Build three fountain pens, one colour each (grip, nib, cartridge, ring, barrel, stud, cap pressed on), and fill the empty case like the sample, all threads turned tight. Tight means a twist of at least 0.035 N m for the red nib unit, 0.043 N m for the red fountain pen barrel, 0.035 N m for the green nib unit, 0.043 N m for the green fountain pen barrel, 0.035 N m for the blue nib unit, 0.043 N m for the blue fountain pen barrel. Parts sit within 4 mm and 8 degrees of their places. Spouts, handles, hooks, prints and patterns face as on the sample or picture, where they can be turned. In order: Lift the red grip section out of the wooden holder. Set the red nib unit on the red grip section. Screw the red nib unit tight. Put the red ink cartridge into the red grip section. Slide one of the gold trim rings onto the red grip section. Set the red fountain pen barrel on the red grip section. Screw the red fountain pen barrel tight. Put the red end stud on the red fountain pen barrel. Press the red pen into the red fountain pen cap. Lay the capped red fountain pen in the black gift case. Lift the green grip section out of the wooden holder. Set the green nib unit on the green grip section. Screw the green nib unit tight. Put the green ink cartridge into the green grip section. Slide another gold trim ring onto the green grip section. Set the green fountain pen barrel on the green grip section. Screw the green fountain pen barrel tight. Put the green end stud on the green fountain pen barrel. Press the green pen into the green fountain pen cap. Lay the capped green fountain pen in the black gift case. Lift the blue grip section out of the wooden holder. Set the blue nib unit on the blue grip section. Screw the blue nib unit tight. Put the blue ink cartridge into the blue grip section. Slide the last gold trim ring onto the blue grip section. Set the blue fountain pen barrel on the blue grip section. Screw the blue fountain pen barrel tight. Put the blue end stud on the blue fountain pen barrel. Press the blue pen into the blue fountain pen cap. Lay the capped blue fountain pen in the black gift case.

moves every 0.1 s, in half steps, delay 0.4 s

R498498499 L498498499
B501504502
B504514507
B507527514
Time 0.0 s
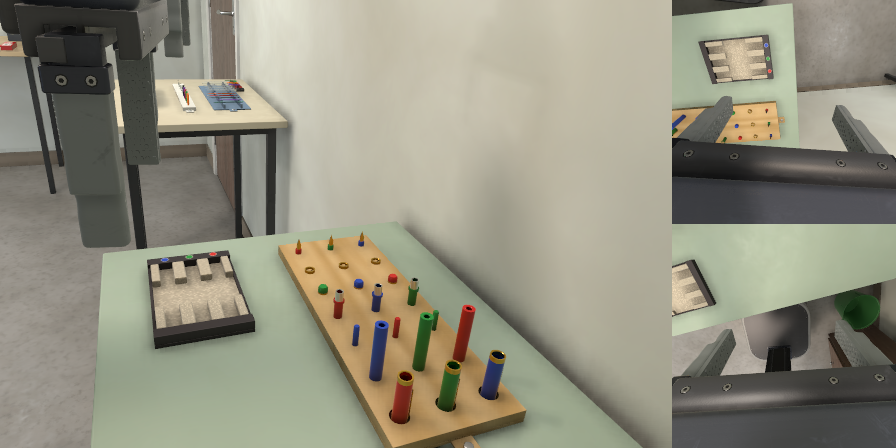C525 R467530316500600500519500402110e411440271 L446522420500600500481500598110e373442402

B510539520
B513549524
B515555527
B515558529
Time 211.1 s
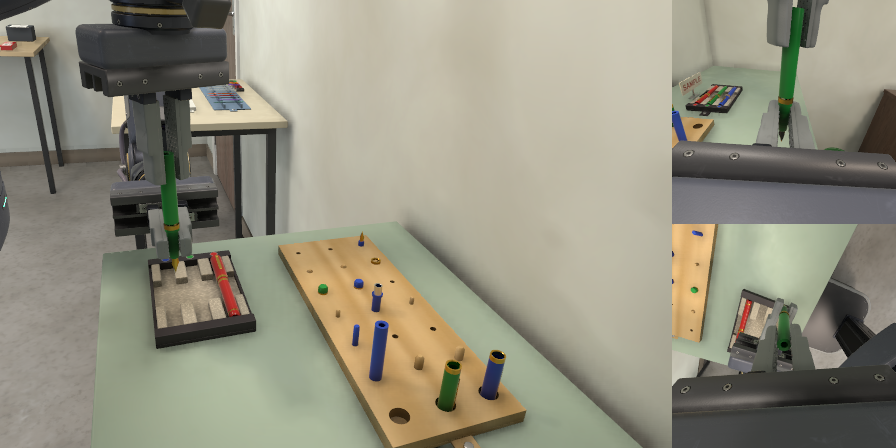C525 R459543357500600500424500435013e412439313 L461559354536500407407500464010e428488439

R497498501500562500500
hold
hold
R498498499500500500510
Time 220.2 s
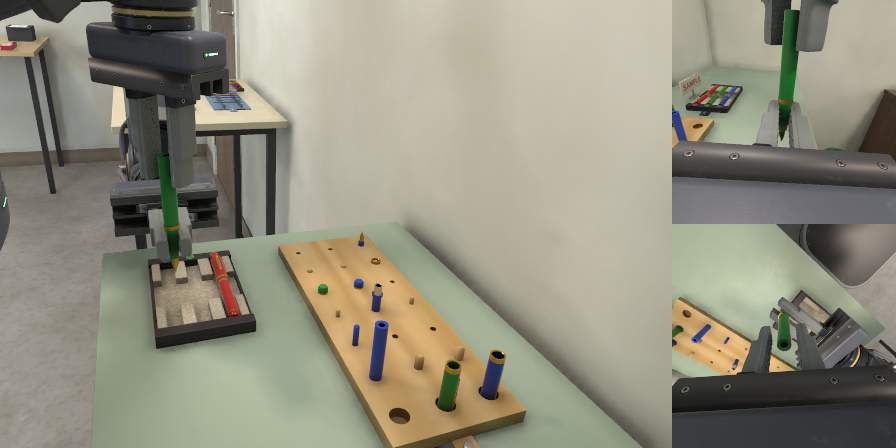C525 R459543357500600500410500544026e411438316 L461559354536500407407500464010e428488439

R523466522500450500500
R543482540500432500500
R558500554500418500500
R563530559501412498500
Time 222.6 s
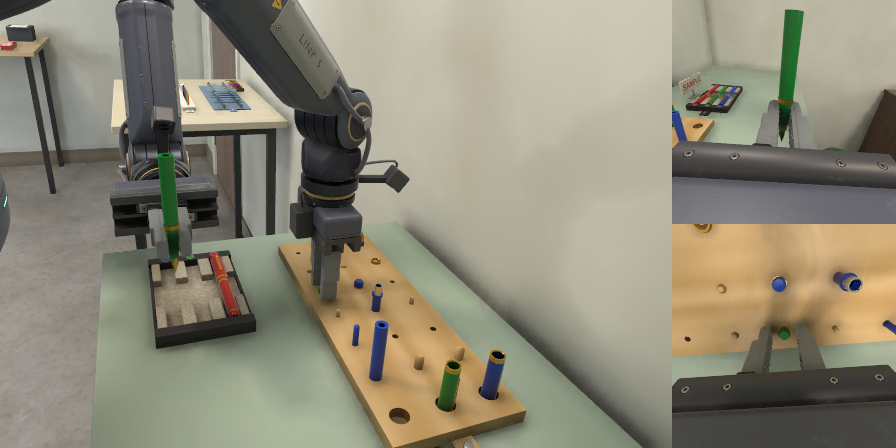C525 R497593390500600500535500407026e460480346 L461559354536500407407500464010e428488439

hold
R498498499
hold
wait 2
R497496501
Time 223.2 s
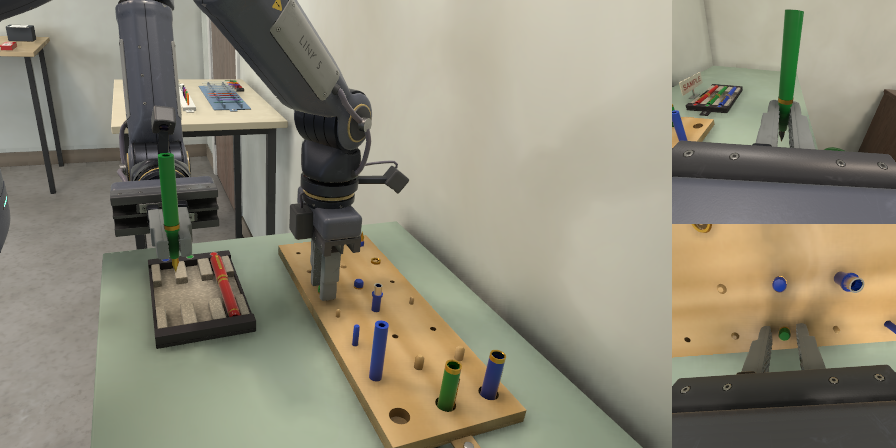C525 R497593391500600500535500406026e460480346 L461559354536500407407500464010e428488439

R497486501
R498470499
R498446499
R495426497
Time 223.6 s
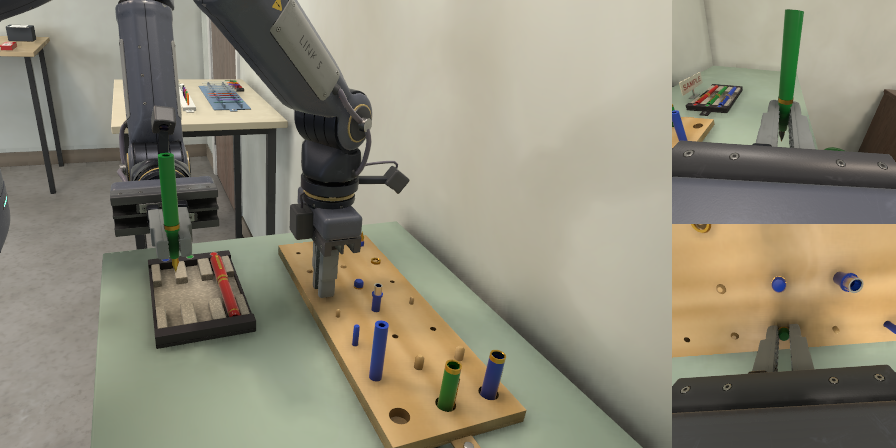C525 R497593390500600500535500406012e460480346 L461559354536500407407500464010e428488439

R485408486
R472402471
R460408459
R453412451
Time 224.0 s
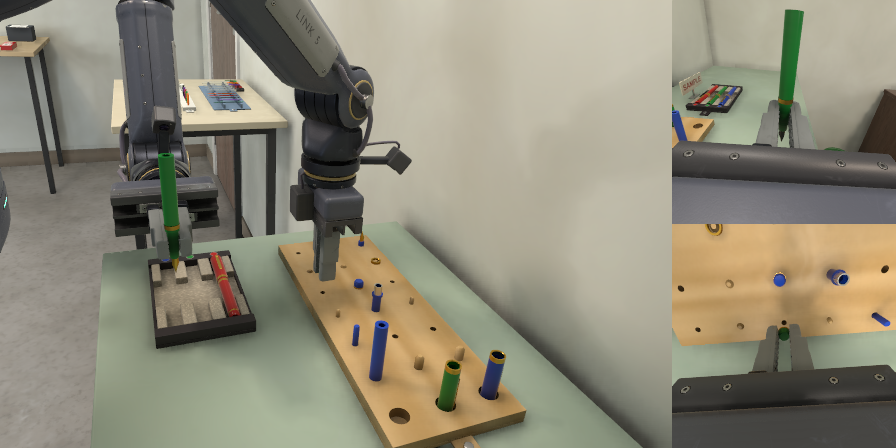C525 R497584390500600500536500407012e459476344 L461559354536500407407500464010e428488439

R448414446
R450418447
R450418447
R448416446
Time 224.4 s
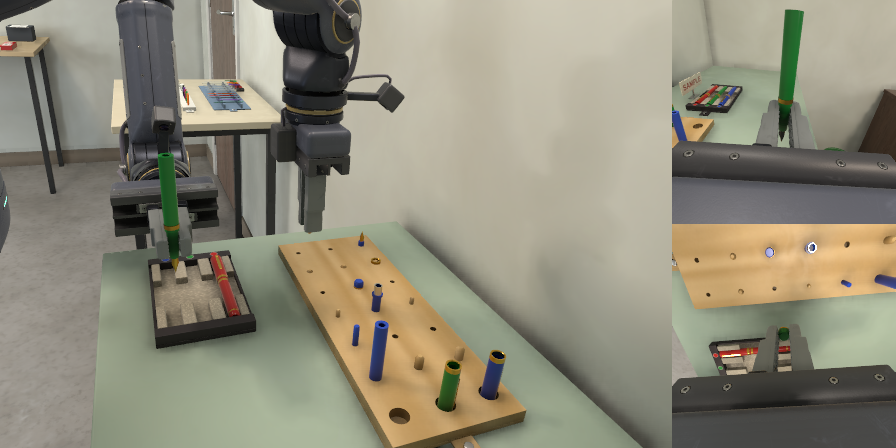C525 R490564383501600500535500406012e450462336 L461559354536500407407500464010e428488439

R448418446
R445422447
R440440454
R436460458
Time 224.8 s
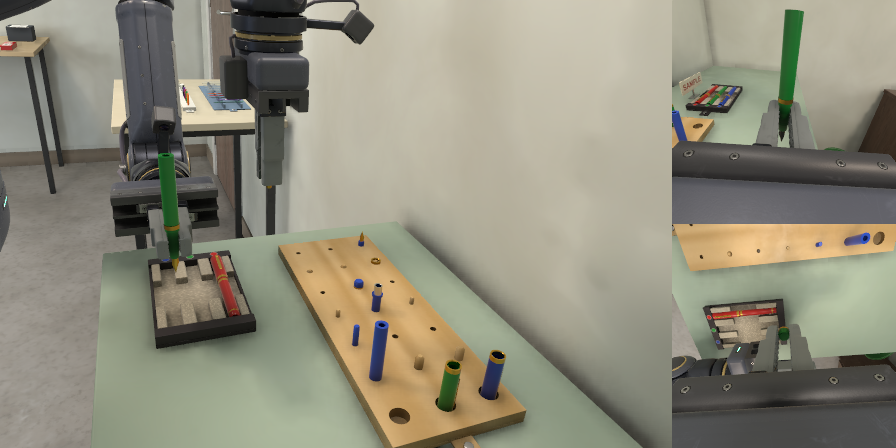C525 R479546372501600500535500406012e435449323 L461559354536500407407500464010e428488439

R441486470
R456508481
R475520492
R490520497
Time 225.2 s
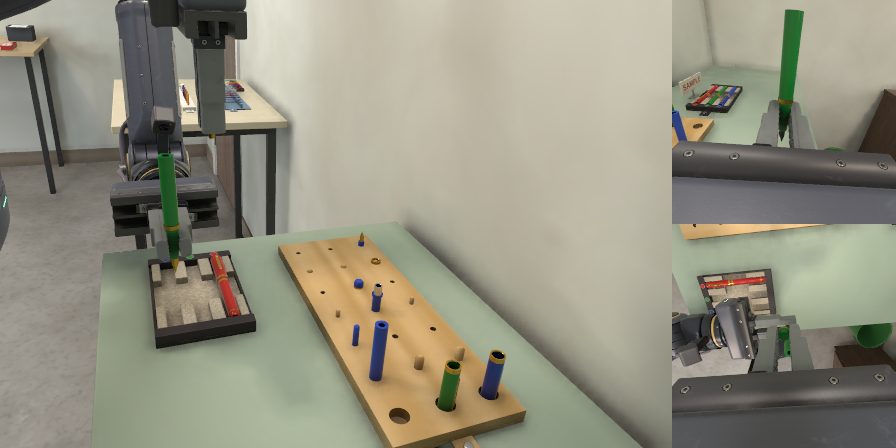C525 R467531361501600500535500406012e418441311 L461559354536500407407500464010e428488439

R496510500
hold
hold
R499500502
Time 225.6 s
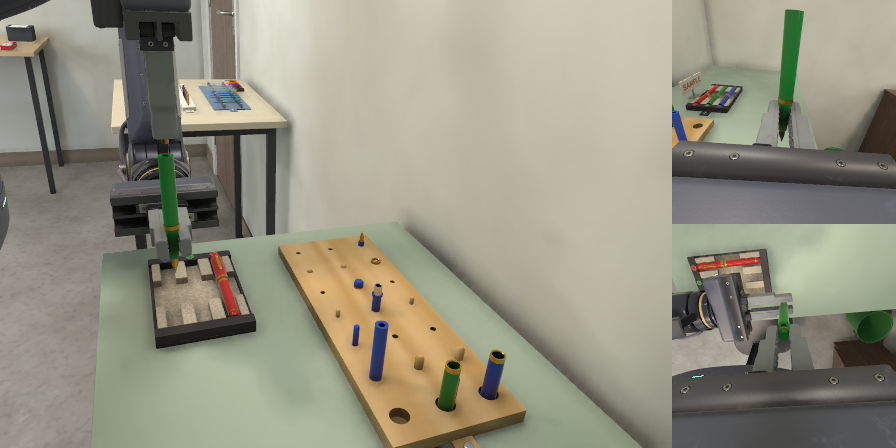C525 R459533357500600500535500406012e410440307 L461559354536500407407500464010e428488439

R499504502
R497510501
R497516501
R498522499
R498528499
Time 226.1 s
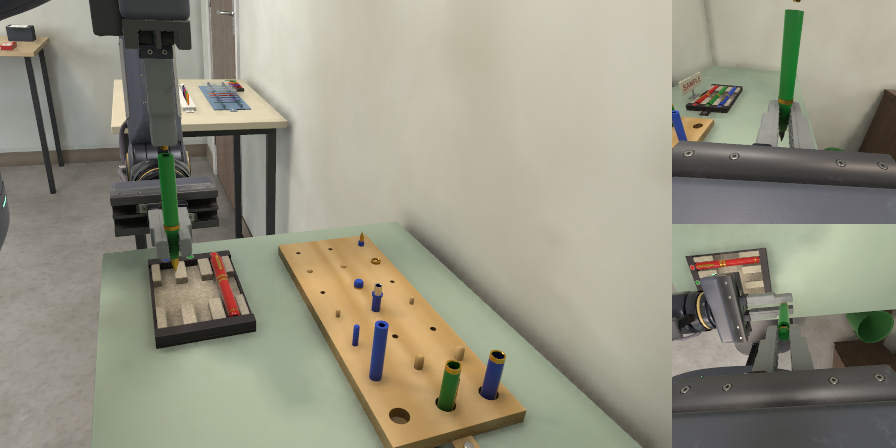C525 R459534357500600500535500406012e410440307 L461559354536500407407500464010e428488439

R496530498
R496530500
R496526500
hold
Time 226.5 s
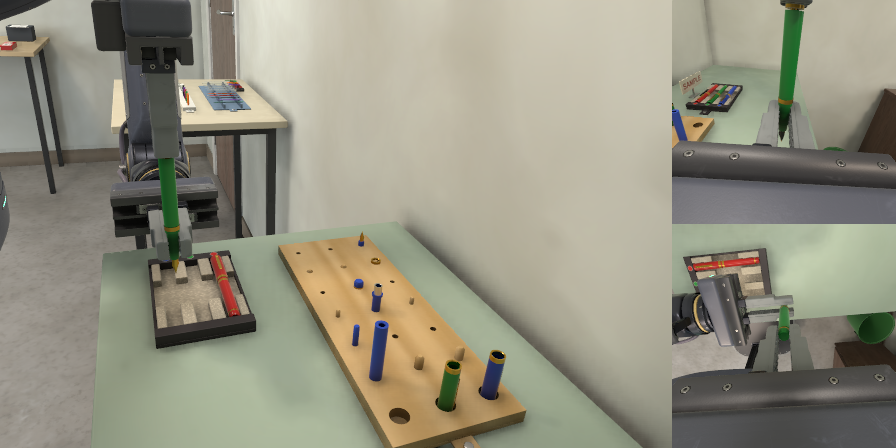C525 R459537357500600500535500406012e412440308 L461560354536501407407500464010e428488439

R495522497
hold
hold
R495518497
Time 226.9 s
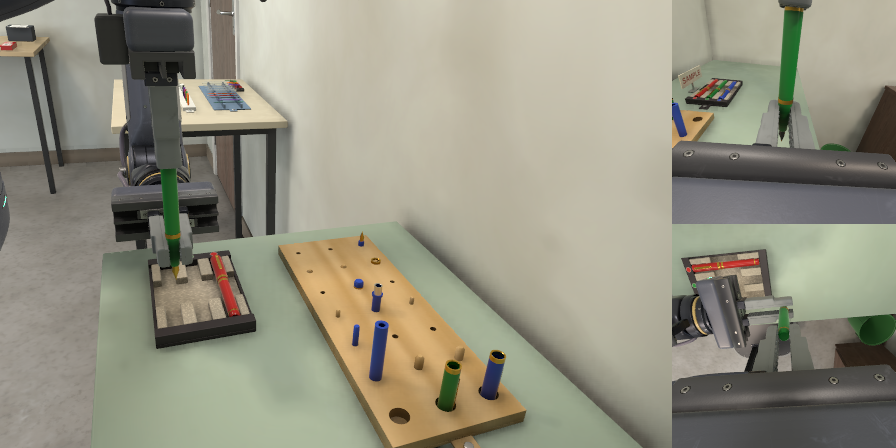C525 R460539358501600500535500407012e413440308 L460562354536503407407499464010e428489439

R495510497
R494500499
R494490499
R496488500
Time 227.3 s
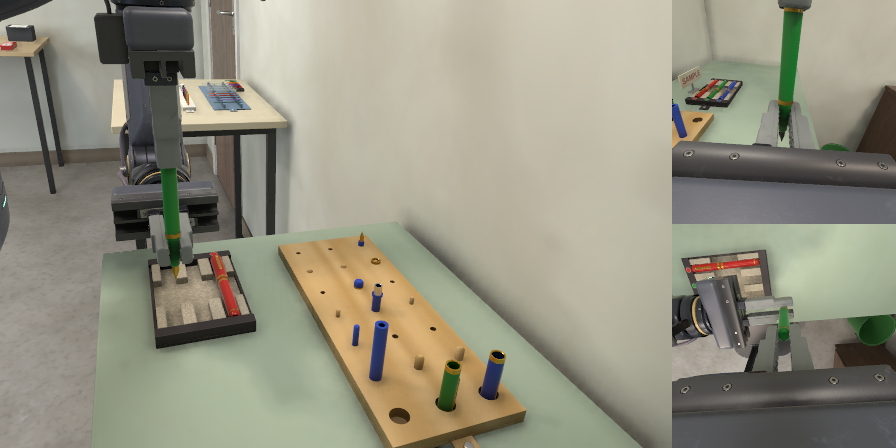C525 R460539358501600500536500407012e413440308 L461561354536503407407500464010e428488439

R496490500
hold
hold
hold
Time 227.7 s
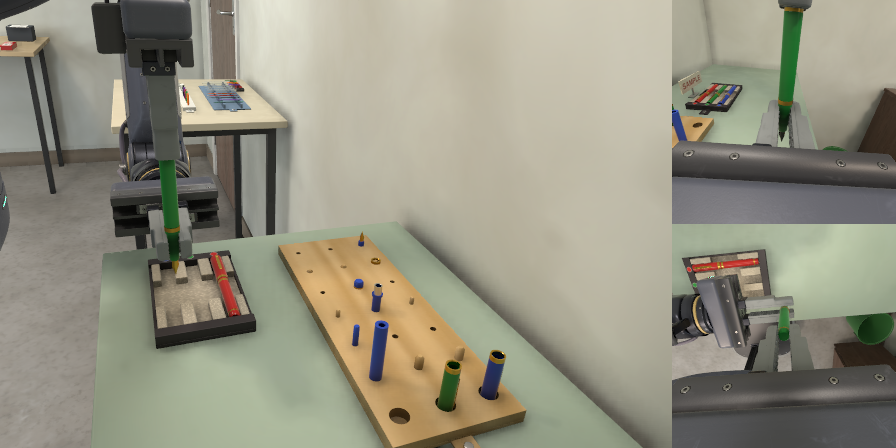C525 R459536357501600500535499406012e411440307 L461559353535501407407500465010e428488439

R497496501502500501510
hold
hold
hold
hold
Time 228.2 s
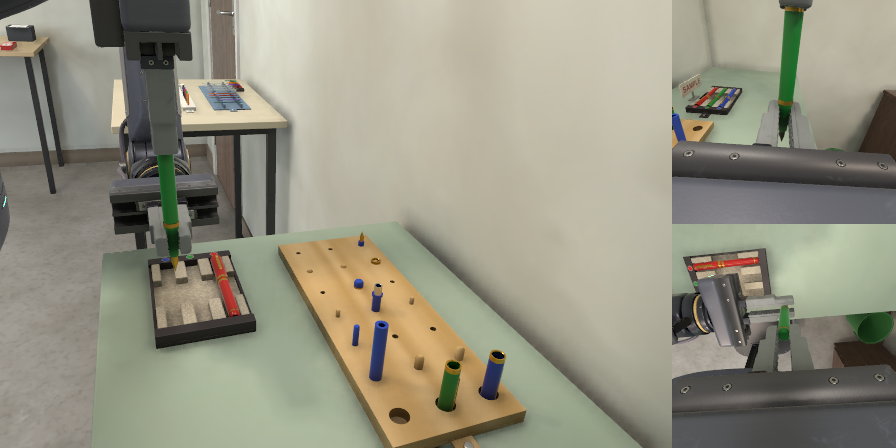C525 R459536357501600500535500407012e411440307 L461558353535500406406501465010e428487439

hold
R498504499
R497512501
R497524501
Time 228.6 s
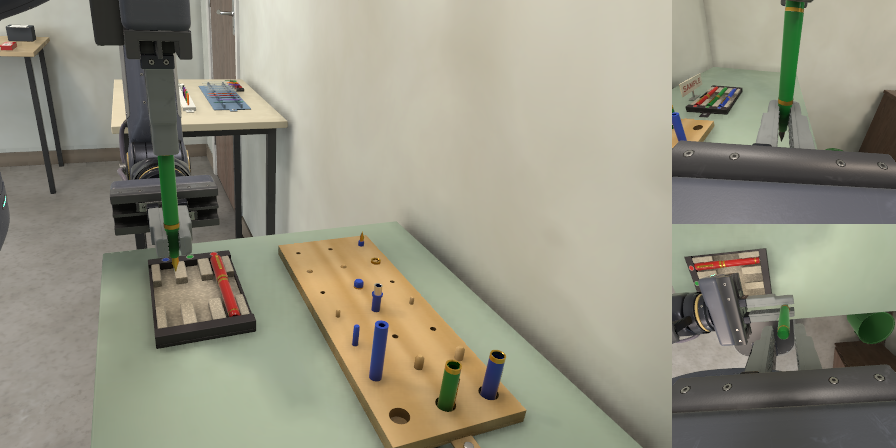C525 R459535357500600500535500407022e411440307 L461559354536500407407501464010e428488439

R497538501
R497548501
R497550501
R497548501
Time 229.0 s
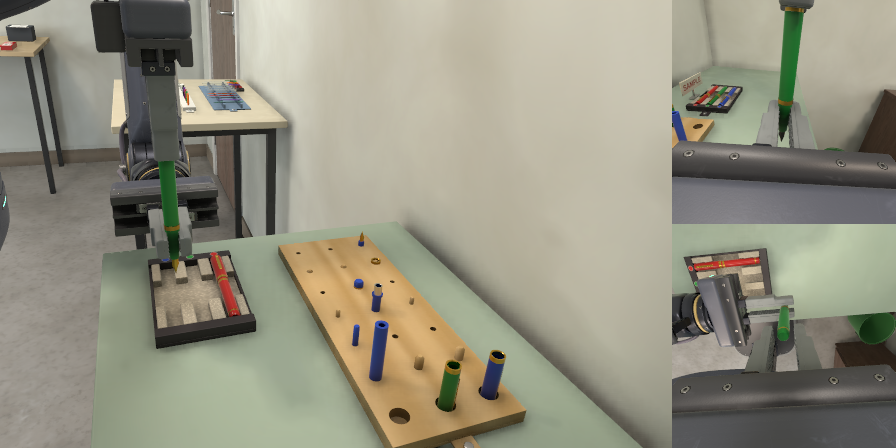C525 R459537357500600501535501406022e411440307 L461559354536500407407500464010e428488439

R497542501
R496530498
R498520499e519508502
R497512501
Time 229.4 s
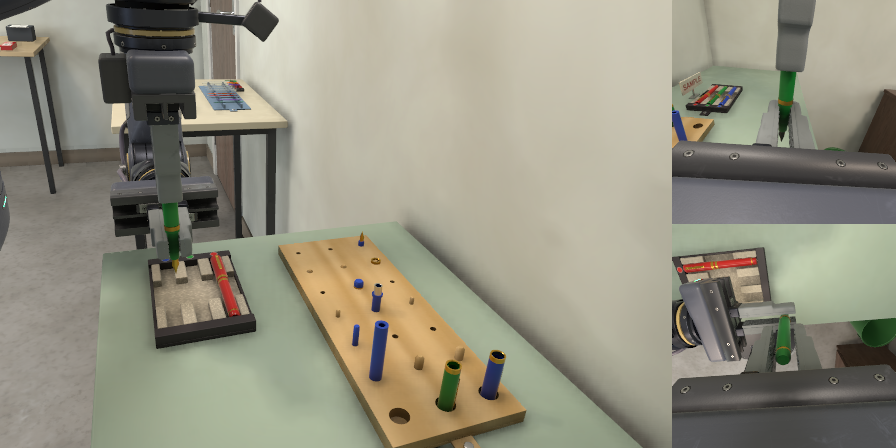C525 R459548357500600500535500407022e417441310 L461559354536500407407500464010e428488439

hold
R497500501
hold
hold
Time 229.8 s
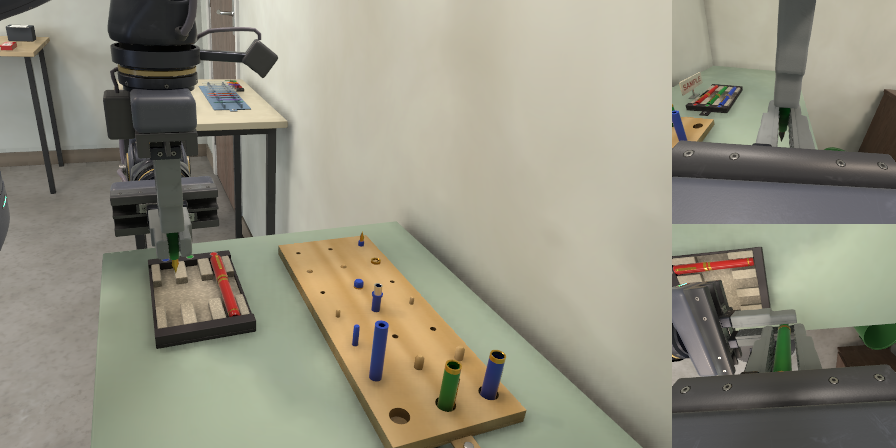C525 R459555357500600500535500407022e422443312 L461559354536500407407500464010e428488439

hold
R497498501500500500478
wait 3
R497498501500500500500
hold
hold
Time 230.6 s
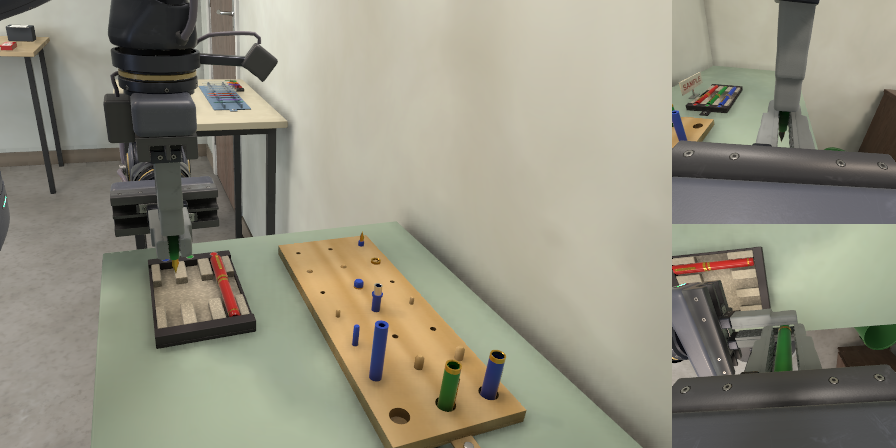C525 R459555357500600501535500407016e423443312 L461559354536500407407500464010e428488439

hold
L498498499500500500516
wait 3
L497500501
hold
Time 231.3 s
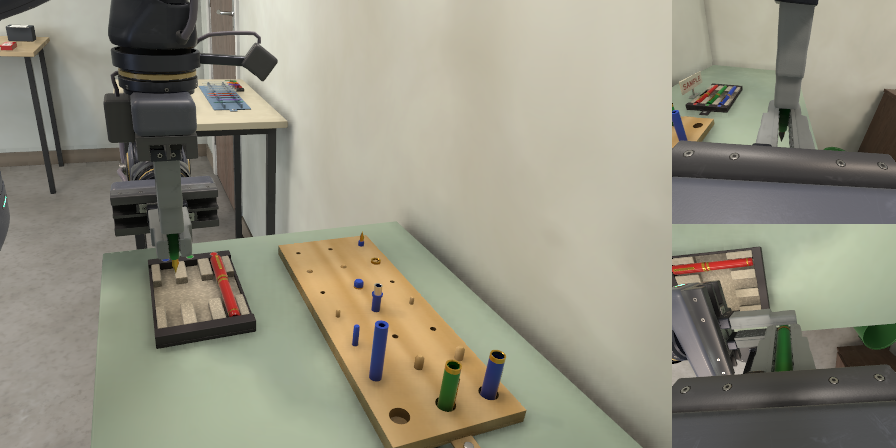C525 R459555357500600500535500406014e423443312 L461559354536501407407500464011e428488439

R500500496
R504500487
R514498471
R528498456
R549500453
R574500460
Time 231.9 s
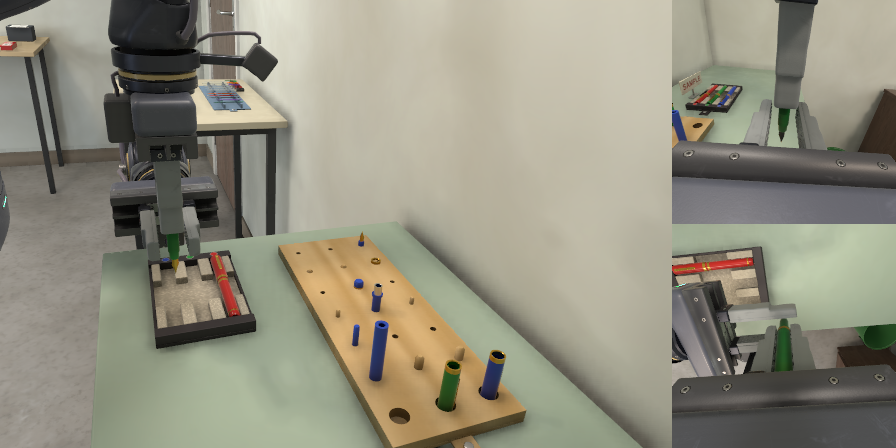C525 R459555357500600500535500406014e423443312 L461559354536500407407500464026e428488439

R591502472
R598502485
R598502494
R599502496
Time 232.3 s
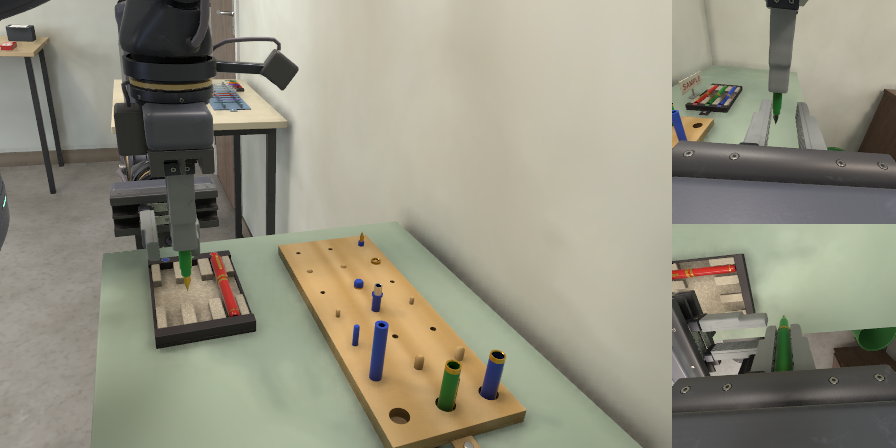C525 R466555349500600501535501406014e423444309 L460559354536500407407500464026e428488439

R597502497
R598502498
R597502497
R599502496
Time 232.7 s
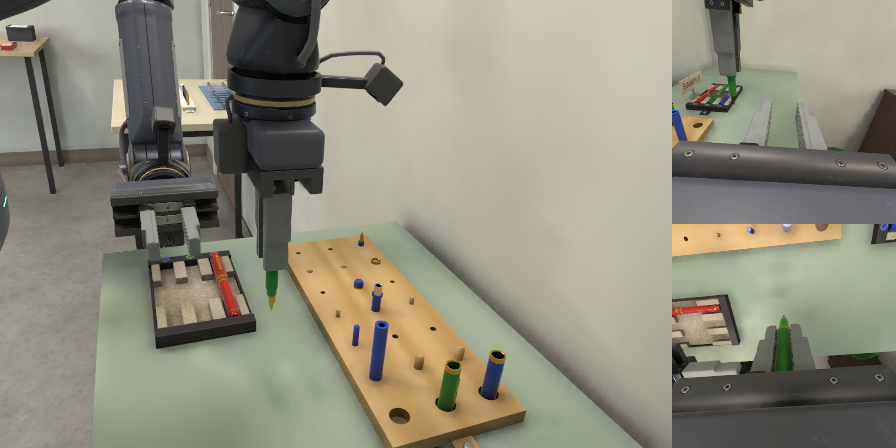C525 R488556344499600500535500406014e434450311 L461559354536501407407500464026e428488439

R592506497
R580514499
R558526499
R529540500
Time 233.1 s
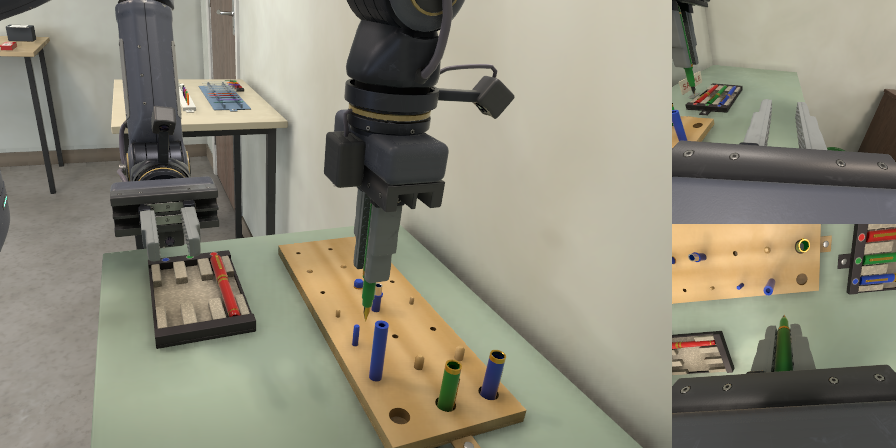C525 R510557343499600500535500406014e447460315 L461559354536501407407500464026e428488439

R511546501
R502544501
R497536501
R496526500
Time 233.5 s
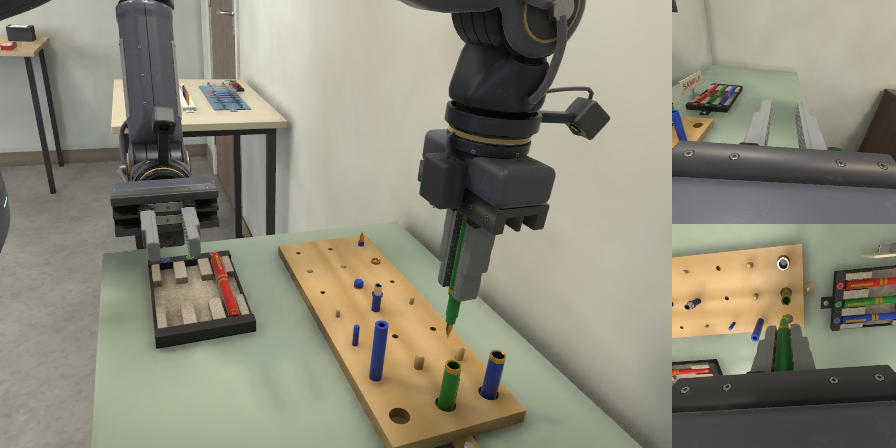C525 R527561343499600500535501407014e458473319 L461559354536501407407500464026e428488439

R497514501
R497504501
R497500501
hold
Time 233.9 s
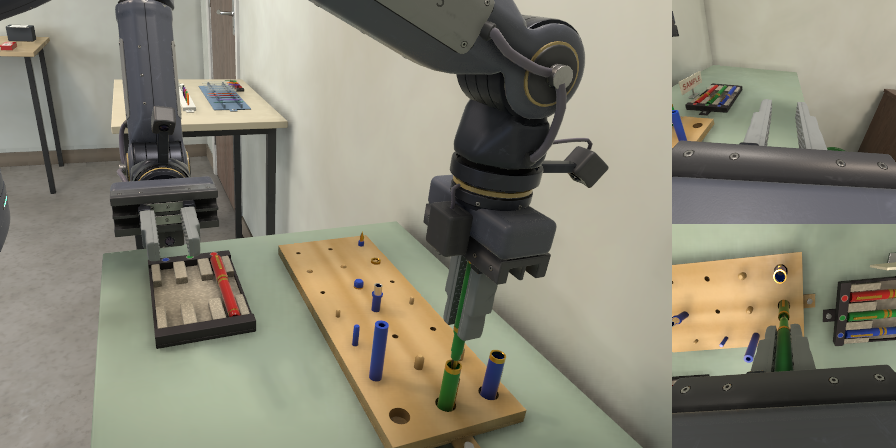C525 R529571343500600500535500406014e461478320 L461559354536500407407500464026e428488439

hold
hold
R497500501
R499502502
R497506501
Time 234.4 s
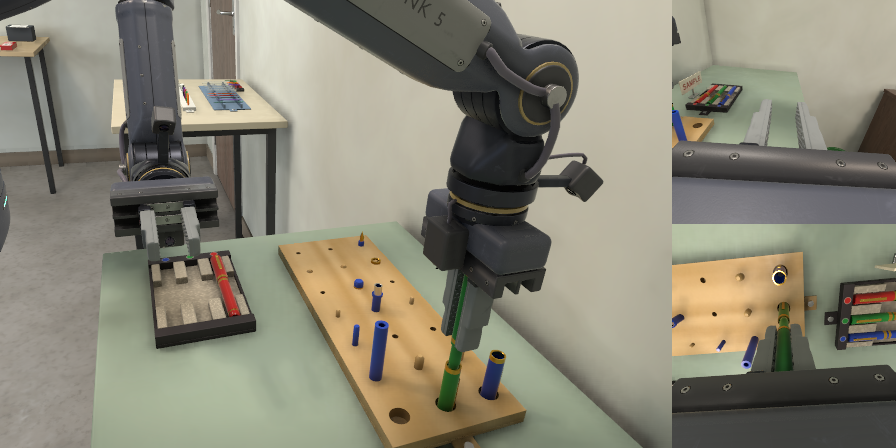C525 R529573343500600500535500406014e462479320 L461559354536500407407500464026e428488439

R497508501
R497510501
R497508501
R497506501
hold
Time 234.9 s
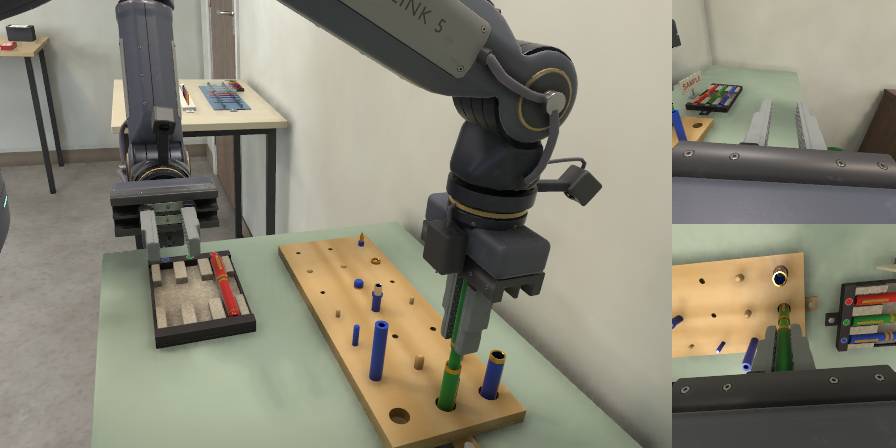C525 R529574343500600500535500406014e462480320 L461559354536500407407500464026e428488439

hold
hold
R497504501
R497514501e507516495
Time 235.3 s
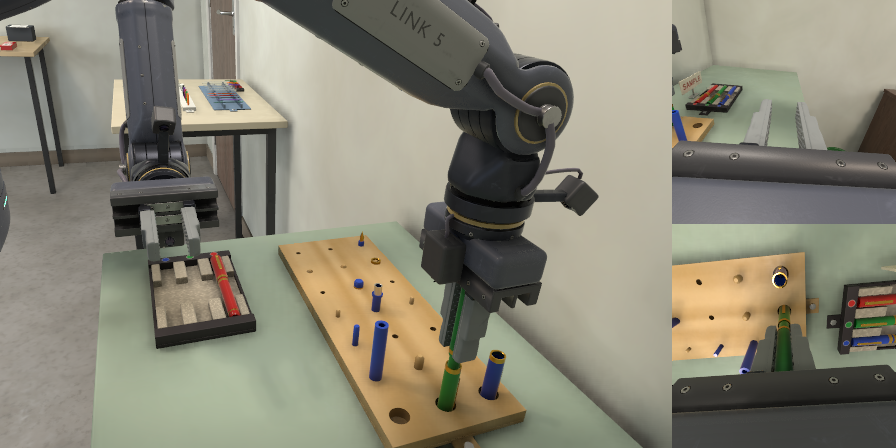C525 R529576343500600500535500406014e463481320 L461559354536500407407500464026e428488439

R498522499
R498524499
R497524501
R497532501
hold
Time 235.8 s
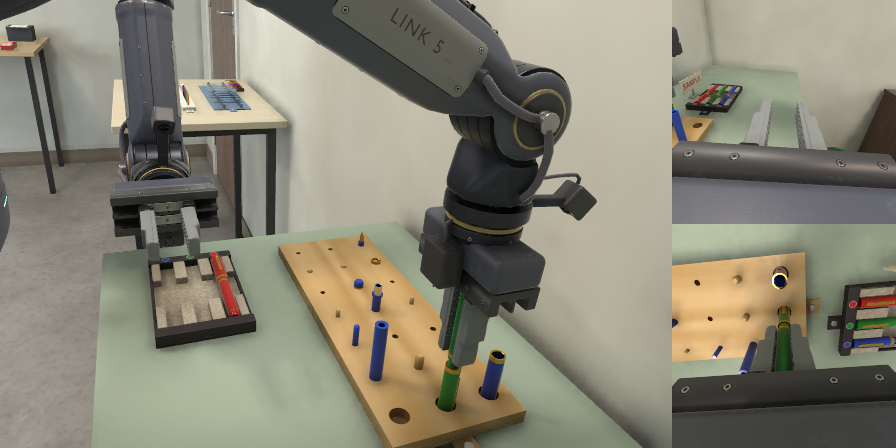C525 R529578343500600500535500406014e463482320 L461559354536500407407500464026e428488439

hold
R494524499
hold
hold
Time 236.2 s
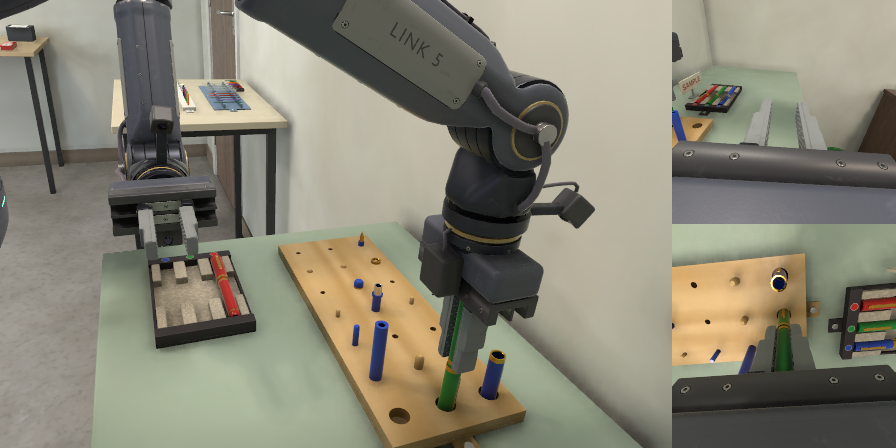C525 R529580343501600500535500406015e464484320 L460559354536500407407500464026e428488439

R494516499
R494508499
R494500499
R494494499
R494492499
hold
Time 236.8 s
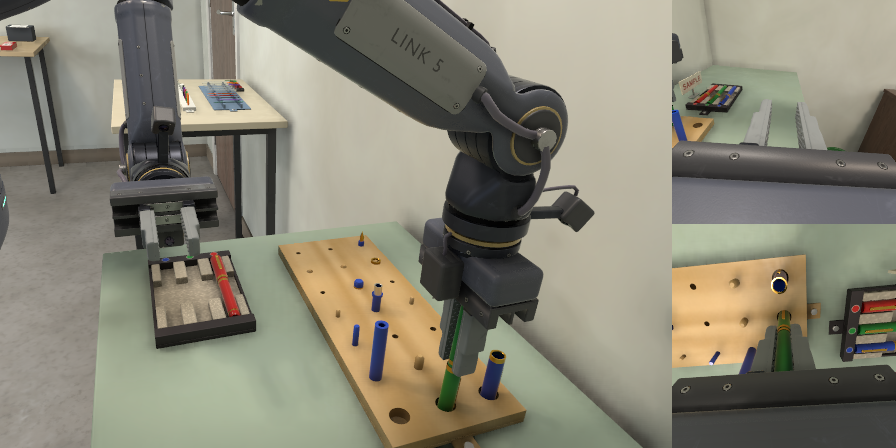C525 R529580343501600500535500406014e464484320 L460559354536500407407500464026e428488439

hold
hold
R497498501500500500510
R497498501500500500506
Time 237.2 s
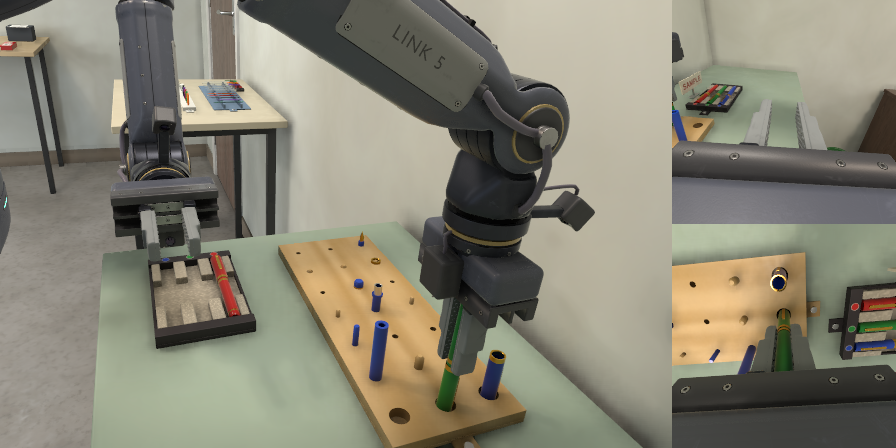C525 R529580343500600500535500406014e464483320 L461559354536500407407500464026e428488439

hold
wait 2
R497492501
R497484501
R497474501 L497498501
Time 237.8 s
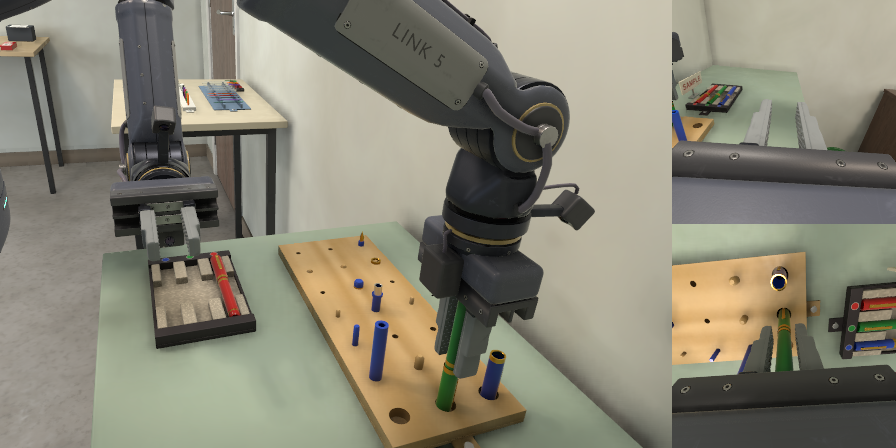C525 R529580343500600500535500406024e464483320 L461559354536500407407500464026e428488439

R497466501
R497470501
R499480502
R497490501
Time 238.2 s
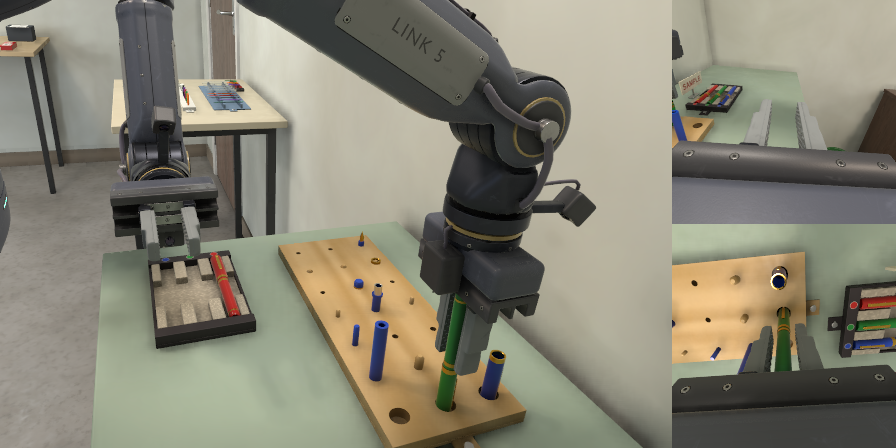C525 R529578343500600500535500406023e463482320 L461559354536500407407500464026e428488439

R497496501
hold
hold
hold
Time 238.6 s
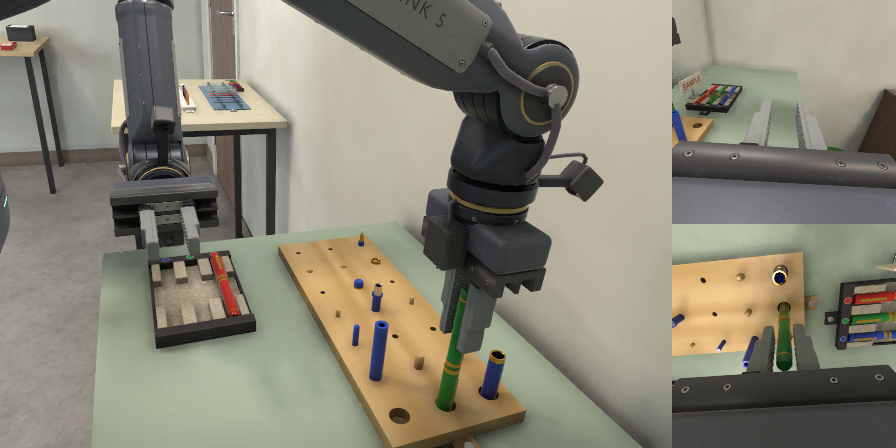C525 R529573343500600500535500406020e462480319 L460559354536500407407500464026e428488439

hold
hold
hold
R497498501500500500480
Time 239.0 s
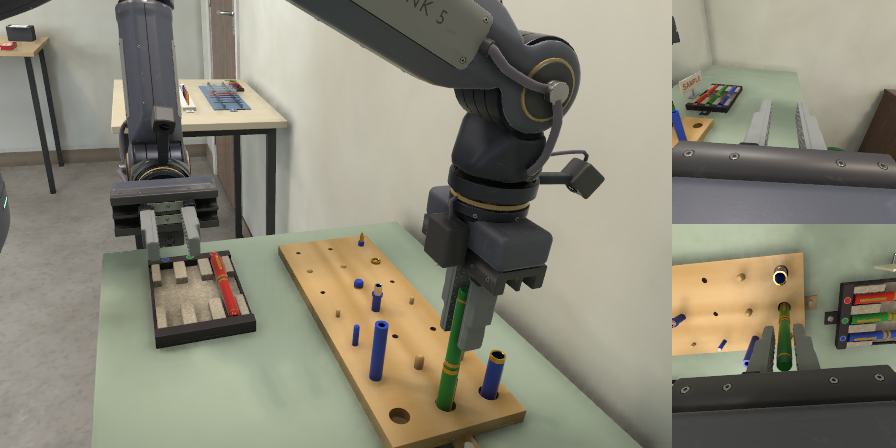C525 R529572343500600500535500406020e462479319 L461559354536500407407500464026e428488439

hold
hold
hold
hold
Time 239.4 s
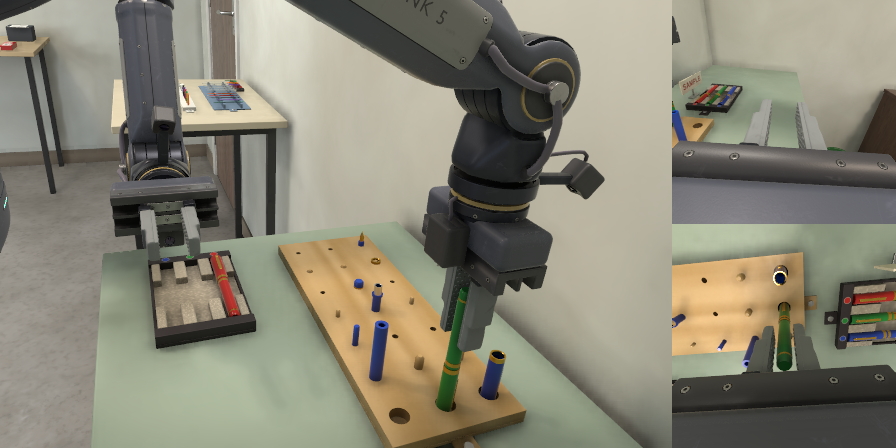C525 R529572343500600500535500406020e462479319 L461559354536500407407500464026e428488439

hold
hold
R497488501
R497476501
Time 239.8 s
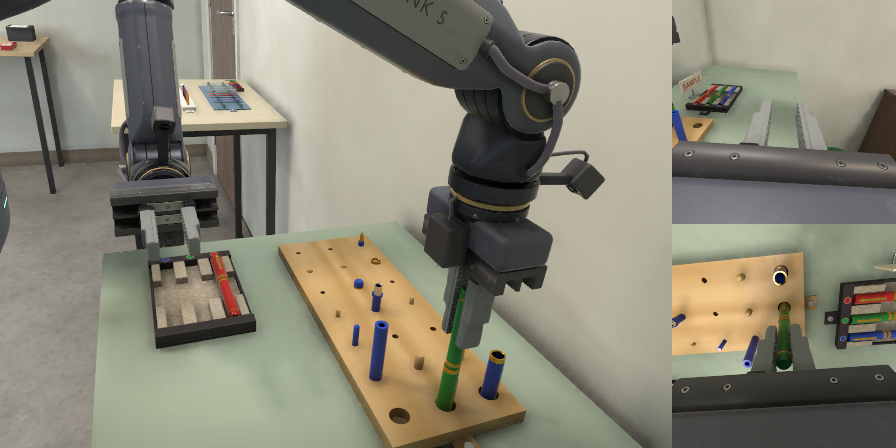C525 R529572343500600500535500406013e462479319 L461559354536500407407500464026e428488439

R497456501
R497436501
R497424501500498500500
R496424500500494500500
R483438499500480500500
R468454498500466500500
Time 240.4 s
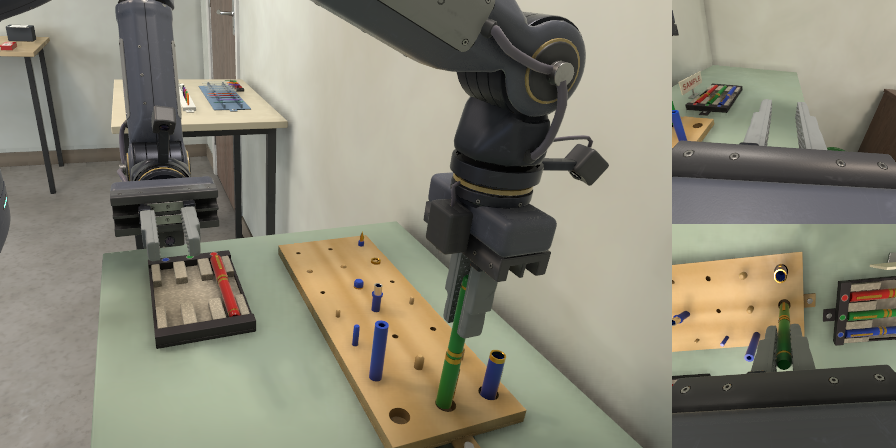C525 R529568343500600500535500406013e461477319 L461559354536500407407500464026e428488439

R443472495500456500500
R418486492500446500500
R404496492500442500500
R399502494500440500500
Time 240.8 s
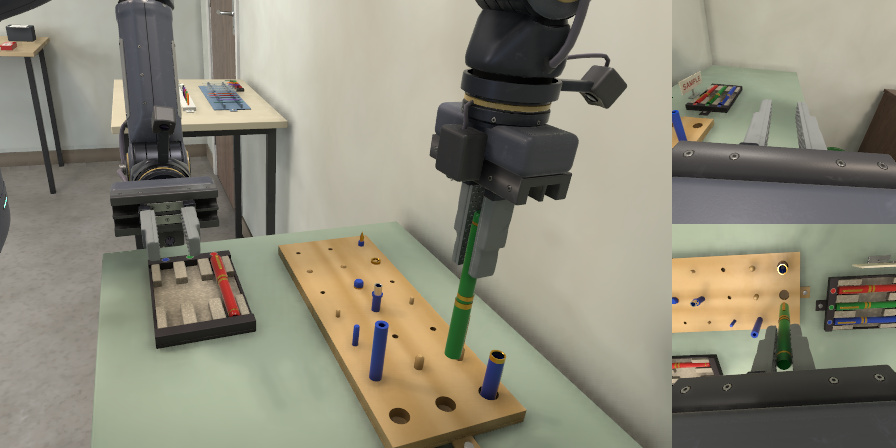C525 R528552342500600500542500409013e456470318 L461559354536500407407500464026e428488439

R397508497500440500500
R396510504499440502500
R398512504499442502500
R399514507500442500500
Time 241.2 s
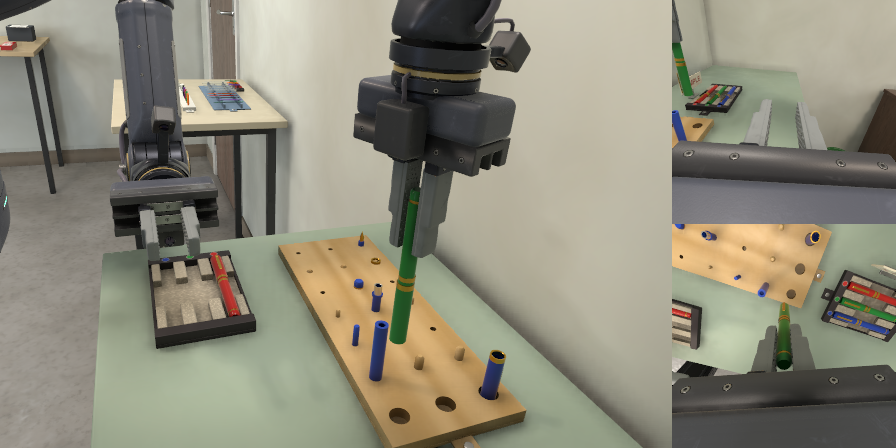C525 R512549341500600500574500433013e445459311 L460559354536500407407500464026e428488439

R400516510500442500500
R400516514499442502500
R409514528499444502500
R426508540500454500500
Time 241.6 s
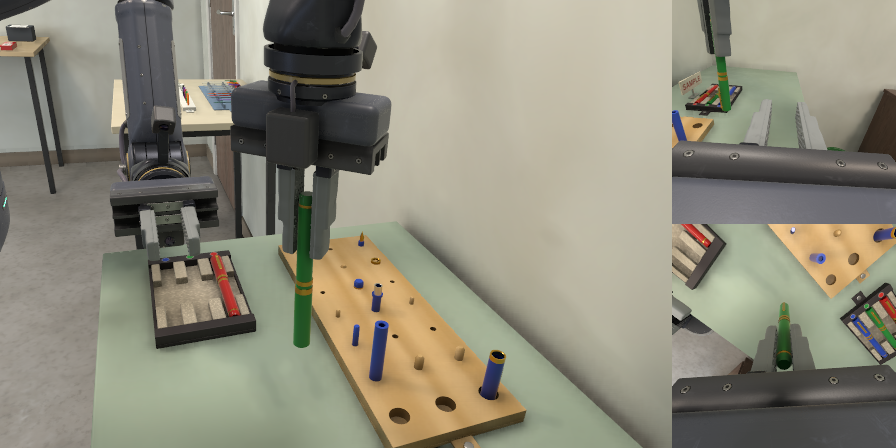C525 R490551341500600500596500473013e433451305 L461559354536500407407500464026e428488439

R445504545500466500500
R468502540500482500500
R483500532
R489498523502498501500
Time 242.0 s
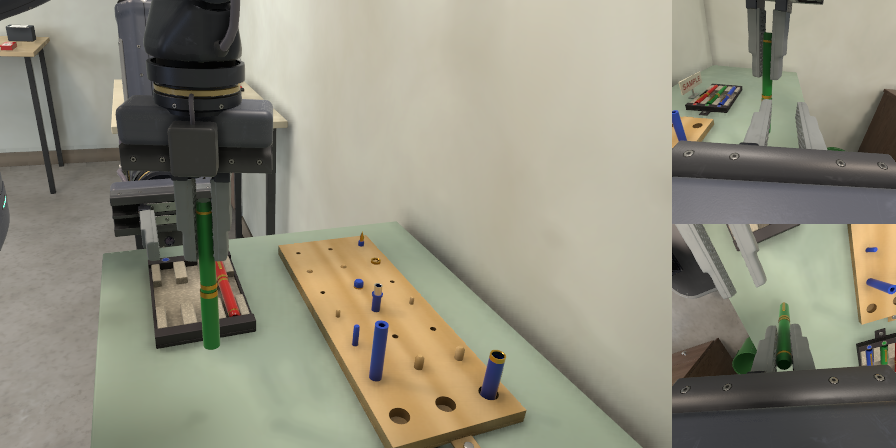C525 R469555345500600500599500516013e424447303 L460559354536500407407500464026e428488439

R494498513
hold
R497498501
hold
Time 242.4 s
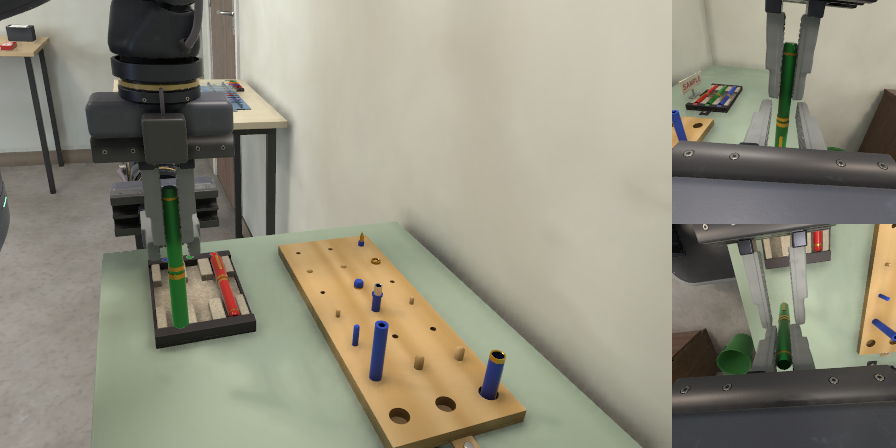C525 R461556353500600500595500532013e425446305 L461559354536500407407500464026e428488439

L497498501500500500497
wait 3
L498498499498500499497
L498498499498500499497
L497500501500500500497
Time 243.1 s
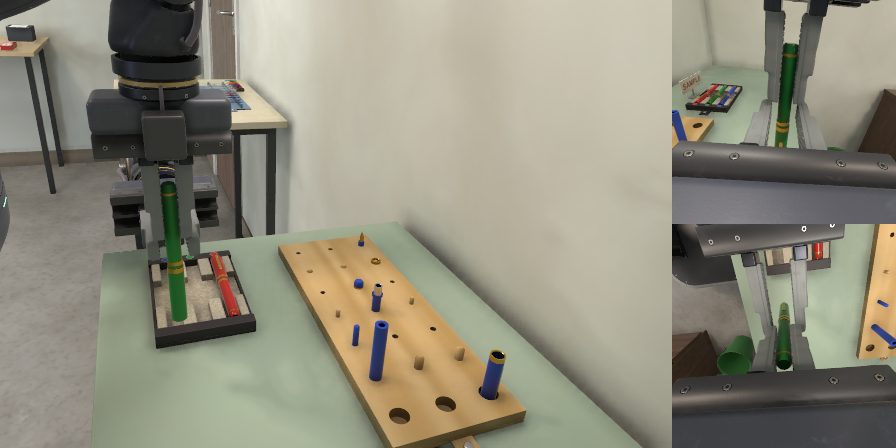C525 R460556355500600501594500533013e425446306 L460559354536501407407500464026e428488439

L497500501501500498497
L497500501501500498497
L497498501500500500497
L497498501500500500497
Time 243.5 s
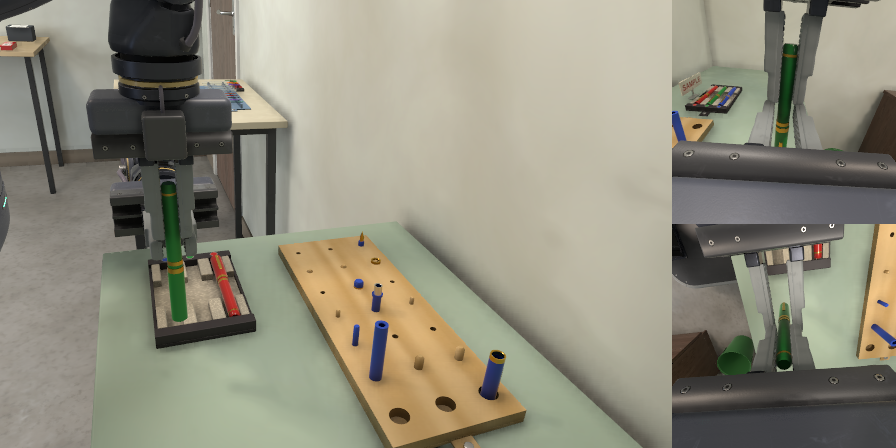C525 R460556355500600501594500533013e425446306 L461559353536500407407500464020e428488439

L497498501500500500497
hold
L497498501500500500497
R497500501498500499500 L497498501500500500497
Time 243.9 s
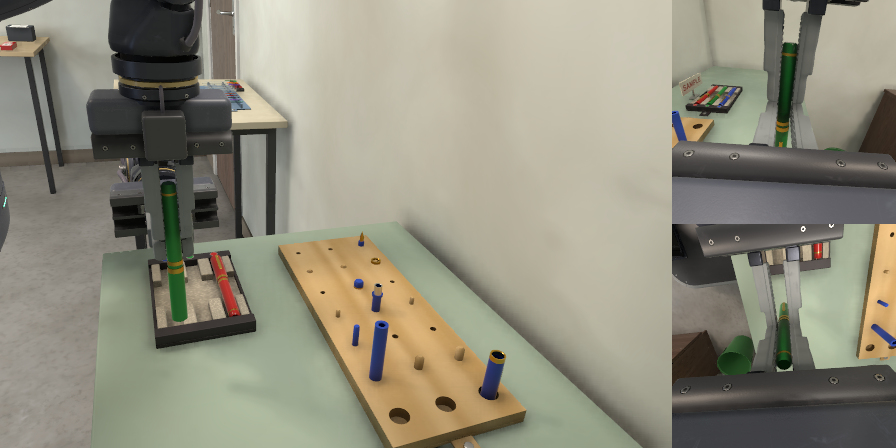C525 R460556355500600501594500533013e425446306 L460559354536500407407500464014e428488439

L497498501500500500497
L498498499500500500497
R498498499 L498498499500500500497
L498498499500500500497
L499498502500500500497
R497500501500500500510 L499498502500500500497
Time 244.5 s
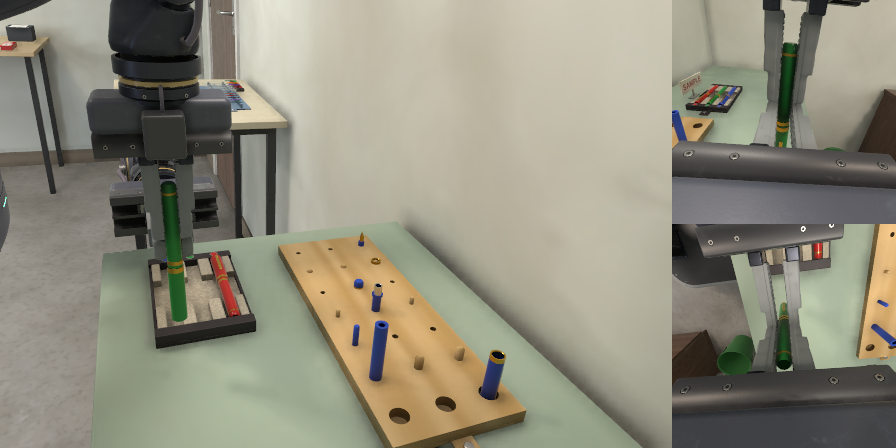C525 R460556355500600500595500533013e425446306 L460559354536500407407500464013e428488440

R497500501500500500509 L497498501500500500497
L497498501500500500497
L497498501500500500497
L497498501500500500497
L498500499500500500497
R498498499 L498500499500500500497
R502498492 L497498501500500500497
